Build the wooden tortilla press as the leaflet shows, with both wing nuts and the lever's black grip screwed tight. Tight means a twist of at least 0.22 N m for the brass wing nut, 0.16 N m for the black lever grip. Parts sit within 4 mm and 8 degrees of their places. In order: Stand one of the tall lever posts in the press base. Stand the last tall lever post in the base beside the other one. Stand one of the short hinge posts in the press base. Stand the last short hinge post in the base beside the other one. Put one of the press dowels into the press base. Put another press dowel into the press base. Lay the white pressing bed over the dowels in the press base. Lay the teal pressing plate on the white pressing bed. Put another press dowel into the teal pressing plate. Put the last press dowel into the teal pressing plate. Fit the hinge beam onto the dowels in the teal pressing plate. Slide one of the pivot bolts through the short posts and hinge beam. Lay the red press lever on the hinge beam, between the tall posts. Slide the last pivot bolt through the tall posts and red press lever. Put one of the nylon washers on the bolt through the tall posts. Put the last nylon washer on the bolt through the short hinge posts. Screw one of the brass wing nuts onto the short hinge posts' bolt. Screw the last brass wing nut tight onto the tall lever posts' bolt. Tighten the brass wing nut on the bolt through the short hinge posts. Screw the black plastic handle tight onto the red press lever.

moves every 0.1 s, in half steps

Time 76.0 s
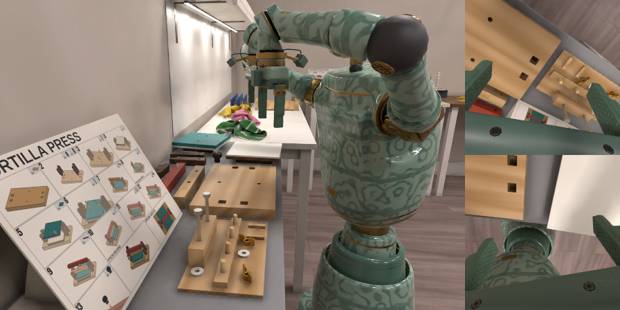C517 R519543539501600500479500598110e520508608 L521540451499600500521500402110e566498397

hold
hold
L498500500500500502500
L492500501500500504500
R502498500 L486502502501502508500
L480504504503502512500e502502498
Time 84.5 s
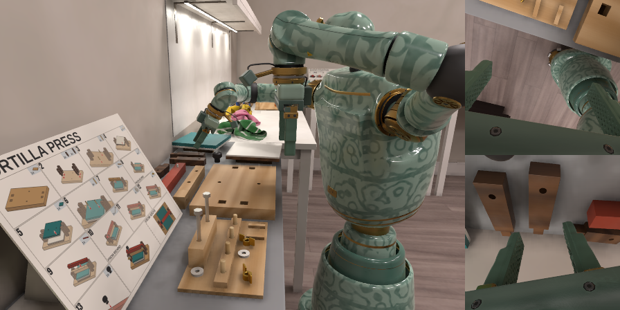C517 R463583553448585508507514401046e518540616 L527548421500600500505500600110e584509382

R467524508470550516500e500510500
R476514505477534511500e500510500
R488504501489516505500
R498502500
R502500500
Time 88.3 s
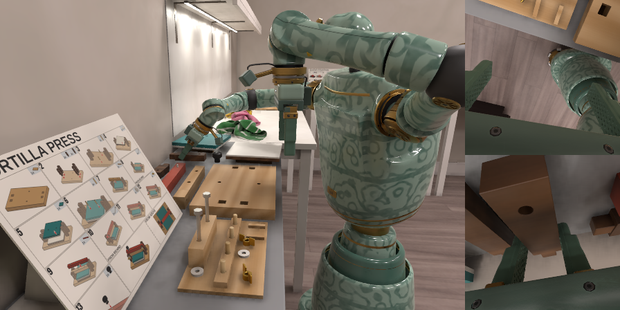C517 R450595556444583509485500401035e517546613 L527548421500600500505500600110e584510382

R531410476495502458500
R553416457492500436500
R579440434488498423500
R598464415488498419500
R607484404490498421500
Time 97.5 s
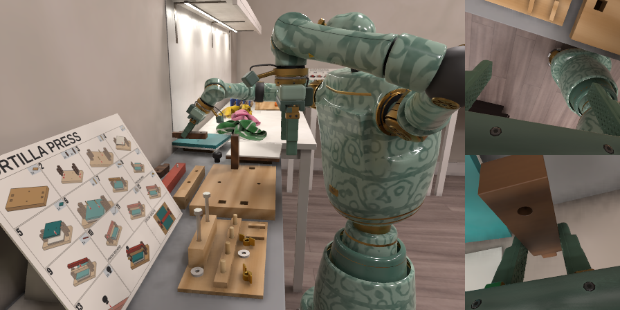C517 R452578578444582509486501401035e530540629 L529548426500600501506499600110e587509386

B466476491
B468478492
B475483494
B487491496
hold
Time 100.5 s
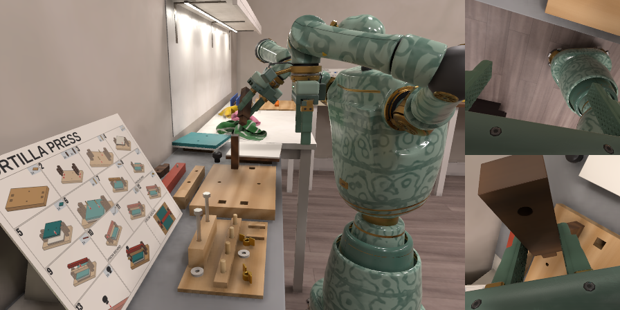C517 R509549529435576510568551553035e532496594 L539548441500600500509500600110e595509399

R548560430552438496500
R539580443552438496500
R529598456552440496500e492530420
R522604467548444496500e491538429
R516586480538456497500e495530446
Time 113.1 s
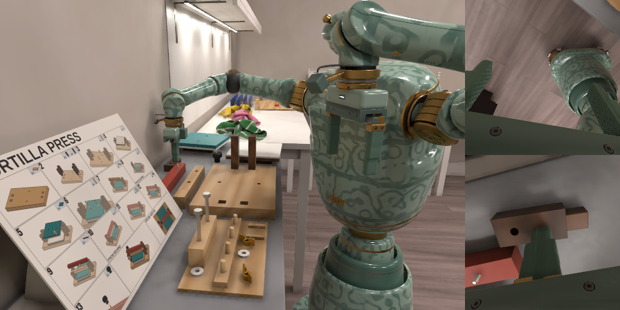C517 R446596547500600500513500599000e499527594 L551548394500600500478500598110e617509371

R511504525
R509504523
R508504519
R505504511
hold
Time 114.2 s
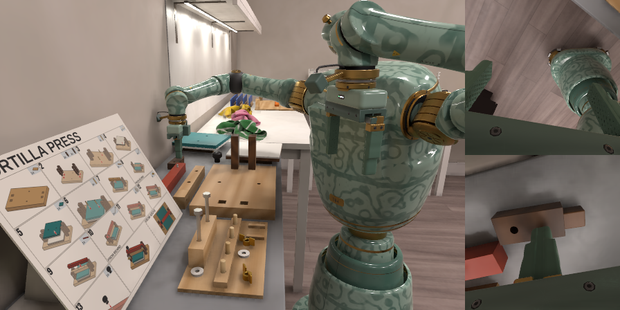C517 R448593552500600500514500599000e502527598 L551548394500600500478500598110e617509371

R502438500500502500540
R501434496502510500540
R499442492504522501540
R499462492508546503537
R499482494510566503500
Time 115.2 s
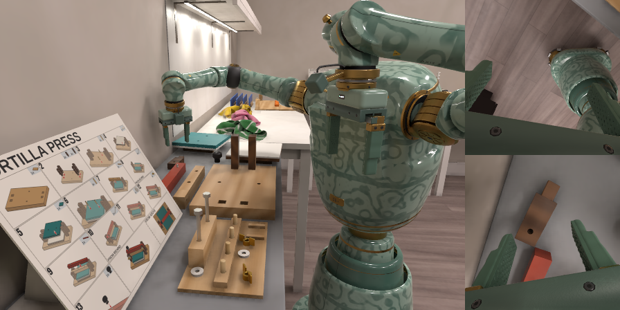C517 R447580550499598518591493541064e499521592 L551548394500600500478500598110e617509371

R500504496512582517500e489494479
R501506496513582521500
R500504496513582523500
R500506496513580523500
R499506494511580525500
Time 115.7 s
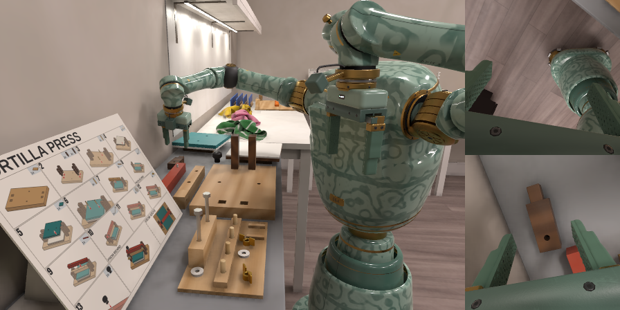C517 R447581548499595531594512468064e496521586 L551548394500600500478500598110e617509371

R499506494512580529500
R500508496512578531500
R499506494512578533500
R501506494512576533500
R499506494513576537500
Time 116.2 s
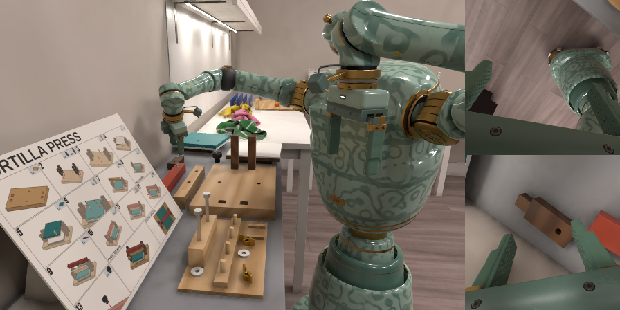C517 R448583546496590544545541420064e492522580 L551548393500600501478499598110e617509371

R494508499509578537500
R494508501507580539500
R492506503505582540500
R492508503503582540500e491502473
R494508503503580542500e493496473
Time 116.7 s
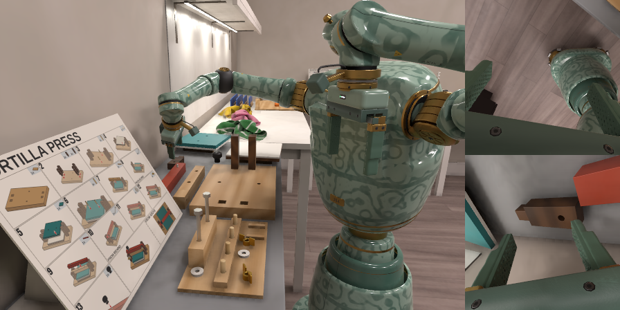C517 R446585545495583555468551420064e490524573 L551548394500600500478500598110e617509371

R498508498505574544500e492498471
R503506494508570547500e492500471
R503504494510568551500
R499506494511568553500e494498466
R499506494509564553500
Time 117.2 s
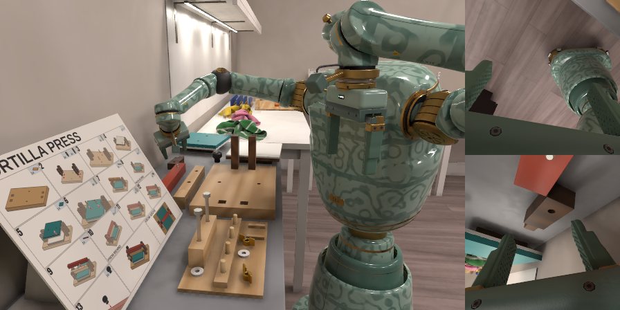C517 R446587544496576565410526465064e488524565 L551548394500600500478500598110e617509371

R499504494509560553500e496496470
R501504496507546541500
R500502496506532530500
R502502500504516516500
hold
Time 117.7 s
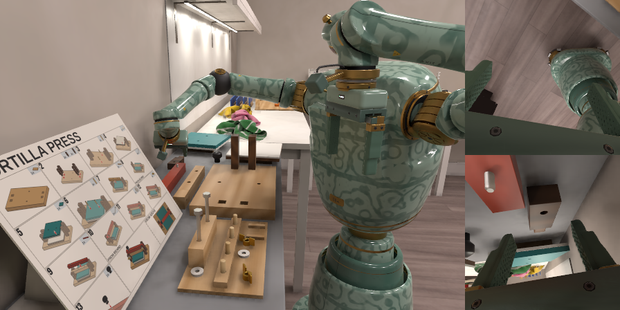C517 R446588543497571571400500496064e487524560 L551548394500600500478500598110e617509371

hold
R500498500
R500500502
R501506510
R500516520
R500528532
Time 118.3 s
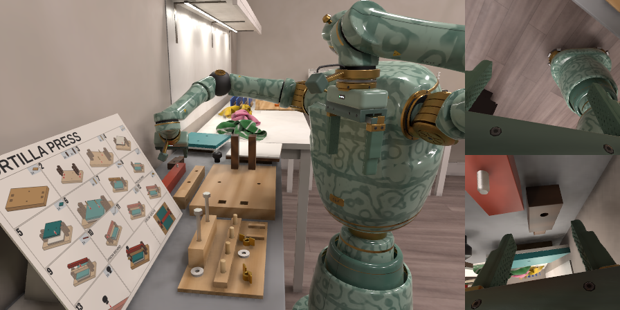C517 R446590546497571571400500495064e487525561 L551548394500600500478500598110e617509371

R501534538
R501534538
R500530532
R501522524
R500514516
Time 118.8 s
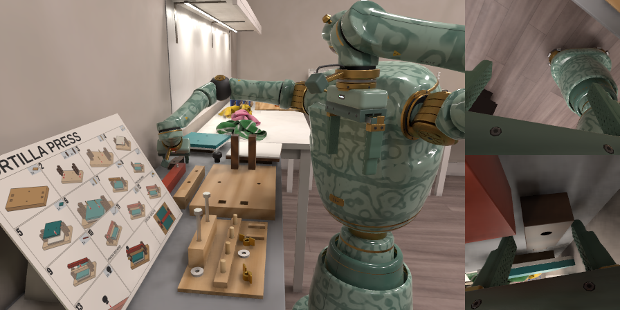C517 R446598554497571571400500495064e487530568 L551548394500600500478500598110e617510371

hold
R500502502
hold
hold
R502498500500500500460
R502498500500500500460
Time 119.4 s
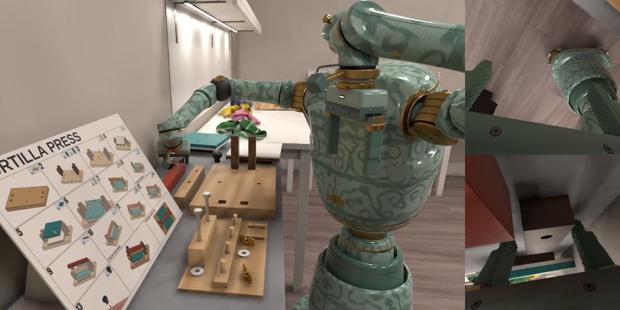C517 R446599554497571571400500495047e487531568 L551548394500600500478500598110e617509371

R500498502500500500460
R500500502500500500464
hold
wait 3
R500484500
R502466500
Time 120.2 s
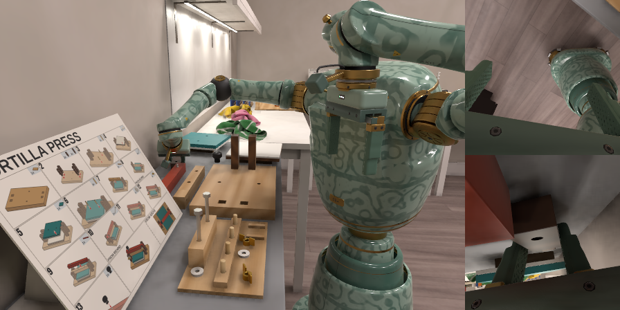C517 R446598554497570571400500495035e487530568 L551548394500600500478500598110e617510371

R503444496497492494500
R507428491499482488500
R512424480499464476500
R515428472500444464500
R519440461501432456500
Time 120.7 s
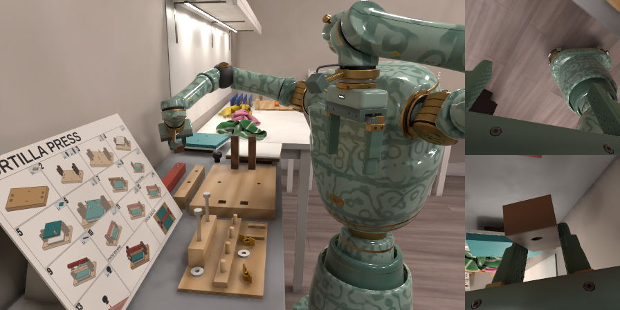C517 R448581550491573568406516469035e490517571 L551548394500600500478500598110e617509371

R525452455501428456500
R532468446503428457500
R535480439505428459500
R536490433509426459500
R538496429509424461500
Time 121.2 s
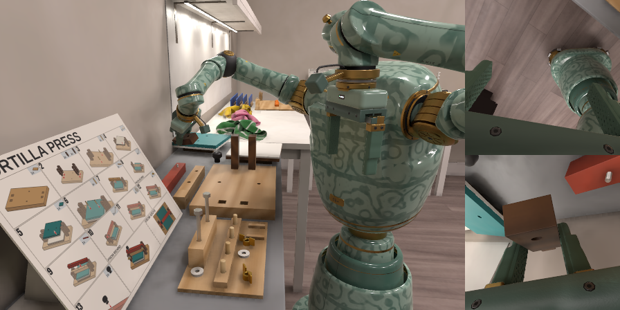C517 R455573535478577559458548423035e492508567 L551548394500600500478500598110e617509371

R542500428511424462500
R542500428514424464500
R542500428516422466500
R540500429516422468500
R540500429518424470500
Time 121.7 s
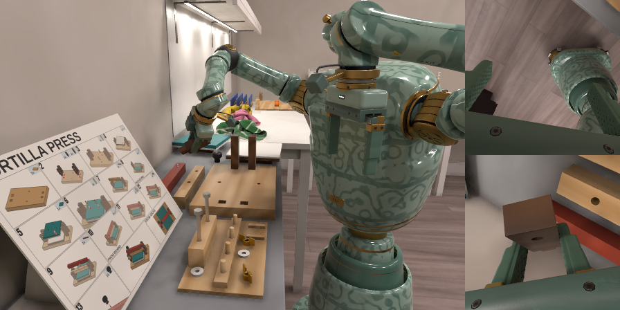C517 R466573516464580549534560427035e493503556 L551548394500600500478500598110e617509371

R542498428521422471500
R542498428523422475500
R542500428525422477500
R541500426528422478500
R542498428530424480500
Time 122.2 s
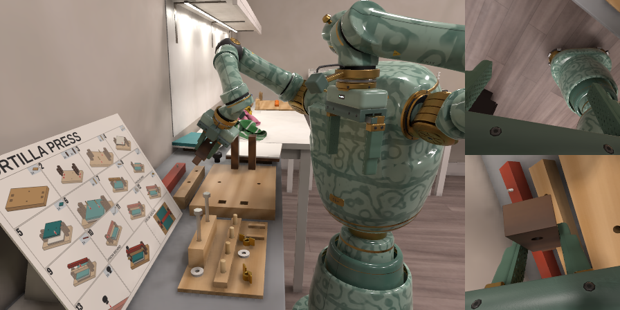C517 R476573497452580537582556485035e496498541 L551548394500600500478500598110e617509371

R540498429532424482500
R542498428534422484500
R542498428535424486500
R542500428535424488500
R540504431537424491500
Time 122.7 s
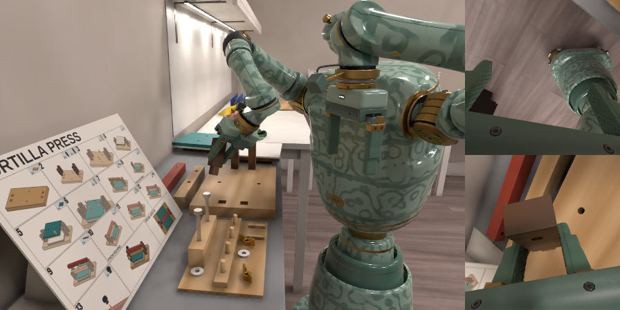C517 R487573477442578524573536558035e503494525 L551548394500600500478500598110e617509371

R540508433539424493500
R538516435542426497500
R533524440540430499500e527512444
R525526455532444498500
R518522470522462499500
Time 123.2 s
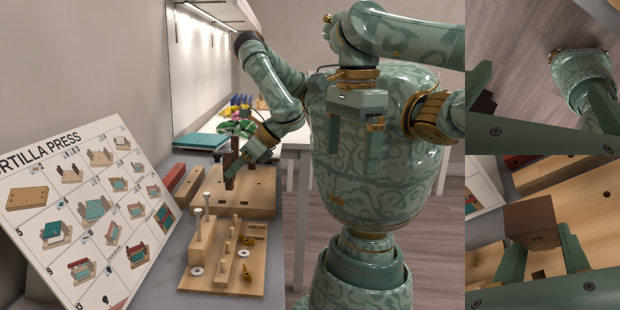C517 R496578461434574511522505597035e511495510 L551548394500600500478500598110e617509371

R510512485510480501500
hold
hold
hold
R491500495
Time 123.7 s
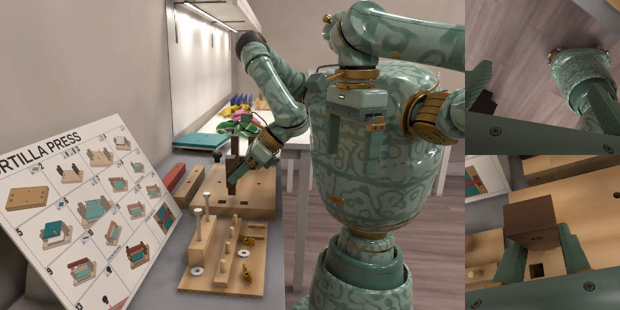C517 R497580459433573509513500599035e512496508 L551548394500600500478500598110e617509371

R484504486500500502500
R477508479500500504500
R473510475501500506500
R480512482
R491510491
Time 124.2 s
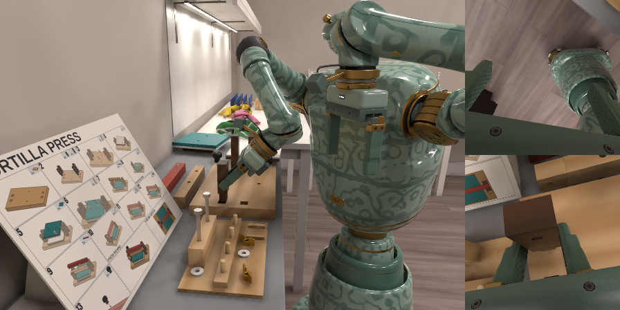C517 R491582454431571510513500599035e513500504 L551548394500600500478500598110e617509371

R498506498
R500504500
R502504500
hold
R502500502500500500500
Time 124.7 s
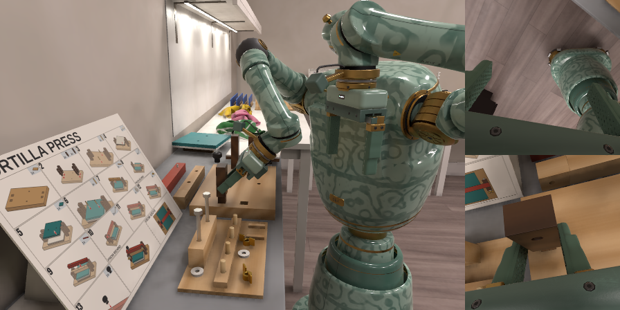C517 R490584453430571509513500599035e513501503 L551548394500600500478500598110e617509371

hold
L498500500500500502460
R502504500 L485512490501502508460
R502512500 L467526476502506516460
R502520500 L442546455504512530500
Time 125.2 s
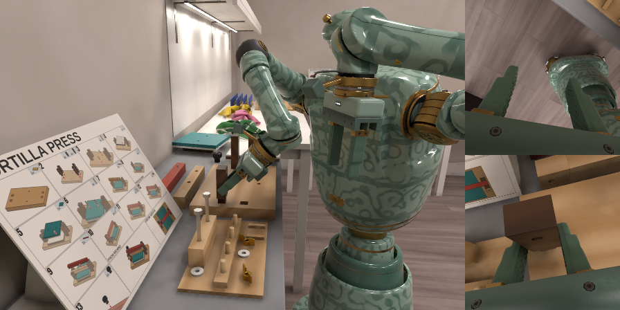C517 R490586454430571509513500599035e512502503 L546552390492600502481497598056e617512370

R502522500500500500521 L422560441503514540500
R502518500 L411566434504516546500
R502510502 L409566433502516546500
L409566433500514548500
L409566433498514549500e501550494
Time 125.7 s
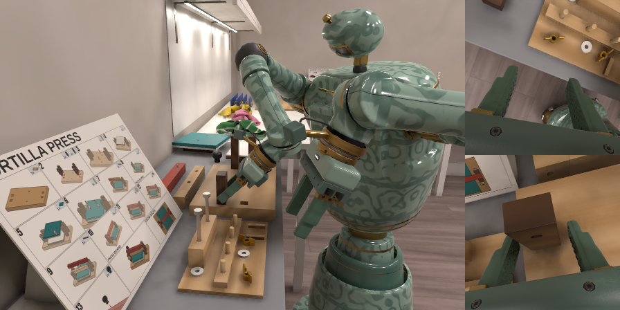C517 R491589454430571509513500599056e512504501 L522569372455589507498491600056e618527366

R504496500 L409566431498514551500e491550495
R510488499 L409564433496512551500e486552498
R526470499 L411562432496510549500
R540448501500500498500 L416556436494510547500
R542428513499500490500 L435546448495508539500
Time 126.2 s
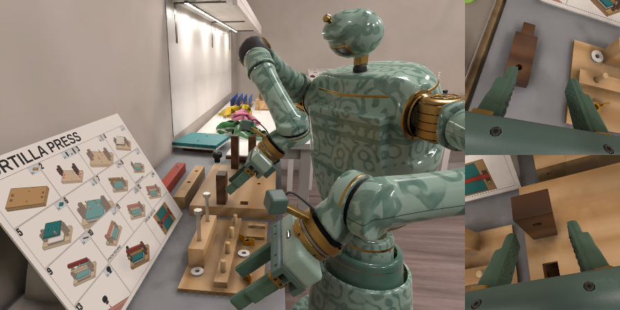C517 R497581453431572509513500599056e515500502 L500586355425565511512497599056e611541366

R532414528498500482500 L455532461495504529500
R515416557497500472500 L475516481
R502430584498500466500 L491504495499498506500
R493452608498502464500
R491474622496502464500
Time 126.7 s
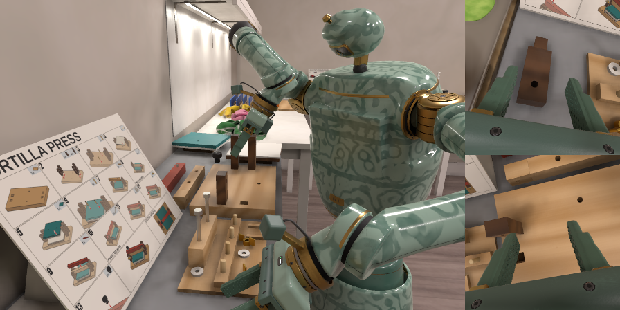C517 R499564473452588506513500599056e507487529 L495589351419558511513500599056e607548367

R488486628496500464500
R488488630498500464500
R490488628498502466500
R490488630498502466500
R492488628498502466500e511568652
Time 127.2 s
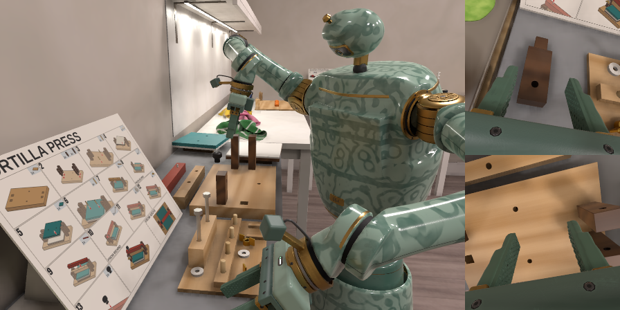C517 R497561506482598501513501599056e502494573 L495589351419557511513500599056e607548367

R493490622498500466500e517584635
R494492597501500472500e518572601
R496494569502500482500e513554559
R498496534501502490500
R500500514501502496500
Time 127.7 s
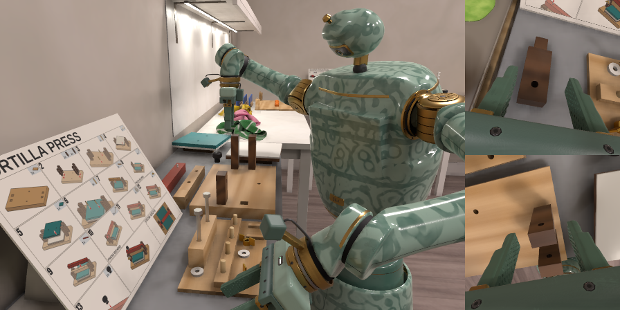C517 R496559525500600499513501599056e506511596 L495589351419557511513500599056e607548367

R500500504
hold
L500500500
L492506499
L482514498
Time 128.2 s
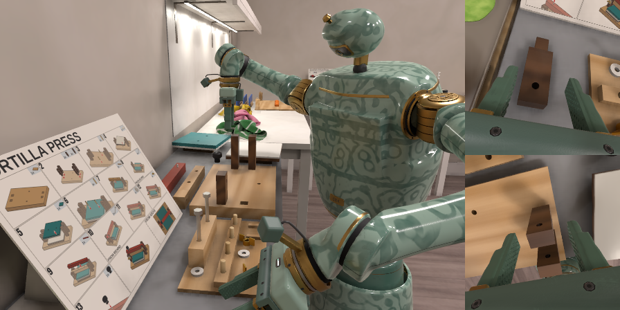C517 R496559525500600500513500599056e505510596 L494590351419557511513500599056e606548368

R500500500 L471524497
L466528498
L464526502
L468522504498498500500
L476518503
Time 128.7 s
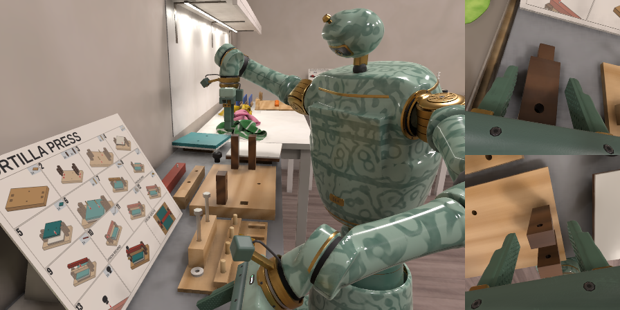C517 R496559525500600500513500599056e505510596 L485597351419558510513500599056e596553371

L484512502
L492504501
hold
hold
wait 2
L502498498
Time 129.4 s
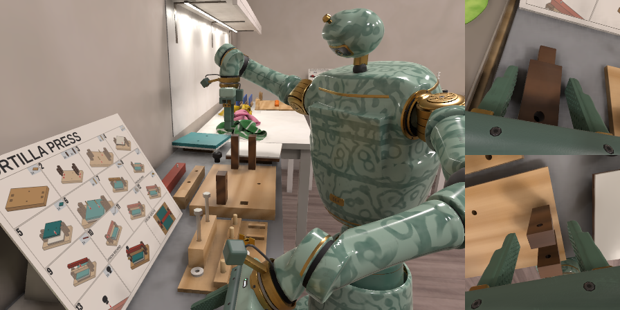C517 R496559525500600500513500599056e505510596 L484598351419558510512500599056e594554372

hold
hold
hold
L500498500500500500460
L500498500500500500460
L500498500500500502460
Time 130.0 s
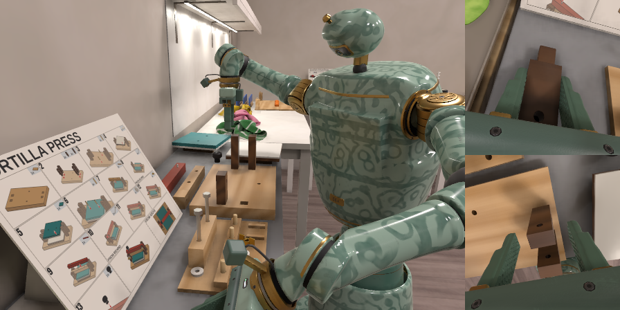C517 R496559525500600500513500599056e505510596 L484598350419558510512500599035e594554372

L502498500500500502490
L502500500500500500490
L502500500500500500490
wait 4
L500486502
L500468502
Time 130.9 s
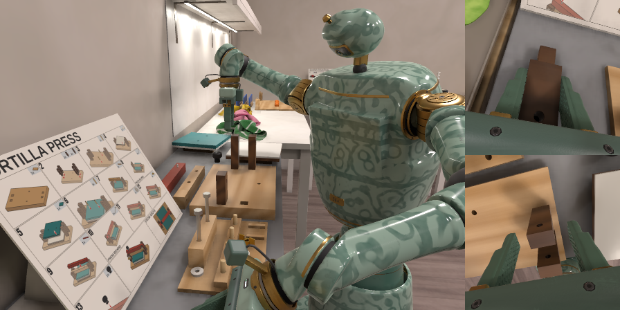C517 R496559525500600500513500599056e505510596 L484597351419557510512500599035e594553372

L502442504494504499500
L505422511486512500500
L507406523468524500500
L510402535452536500500
L514408551441544499500
